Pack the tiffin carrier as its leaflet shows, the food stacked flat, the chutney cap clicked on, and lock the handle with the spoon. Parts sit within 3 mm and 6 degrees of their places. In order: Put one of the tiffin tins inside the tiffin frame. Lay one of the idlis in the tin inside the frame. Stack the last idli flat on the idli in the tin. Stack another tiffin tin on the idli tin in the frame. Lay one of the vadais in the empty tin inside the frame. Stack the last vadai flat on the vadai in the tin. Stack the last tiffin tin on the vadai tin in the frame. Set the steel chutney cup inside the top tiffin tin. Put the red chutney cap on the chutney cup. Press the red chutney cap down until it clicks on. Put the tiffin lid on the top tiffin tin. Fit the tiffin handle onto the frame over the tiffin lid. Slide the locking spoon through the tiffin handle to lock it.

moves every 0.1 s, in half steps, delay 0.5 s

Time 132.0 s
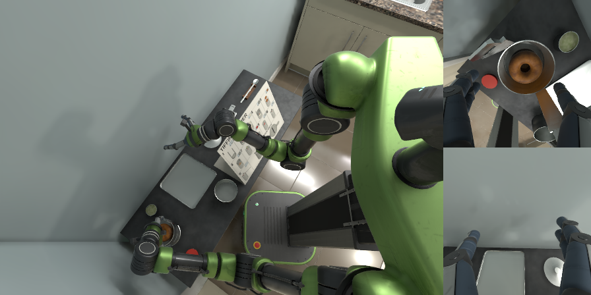C568 R448711354425553540547500588126t500427645i512572647m488572647e568730333 L437751253500600500482500598125t500572645i512430647m488430647e522723227

L550508549516534526500
L547508552516534526500
L547508552517534525500
L547510552517534525500
L546510550517534528500
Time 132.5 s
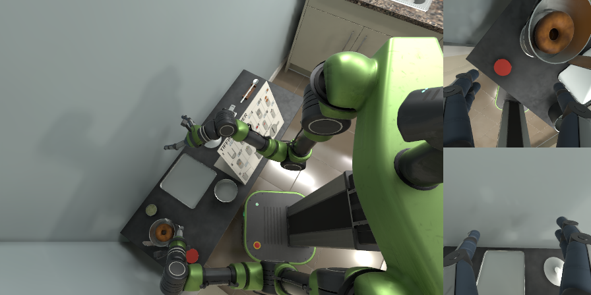C568 R448711354425553540547500588126t500427645i512572647m488572647e568730333 L454752248490599507495492600124t500572646i512430647m488430647e543729223

L546510550517536528500
L546508550517536528500
L546508550517536525500
L546508550517534525500
L546510550519534526500
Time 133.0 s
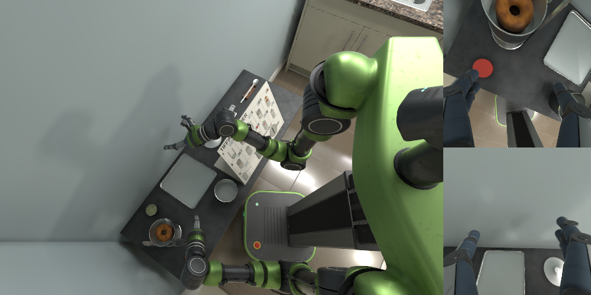C568 R448711354425553540547500588126t500427645i512572647m488572647e568730333 L464754260475594523522483596124t500572646i512430647m488430647e558730223

L546510550517534528500
L546510550517534528500
L544510552516534526500
L543510550516534526500
L544510552516536526500
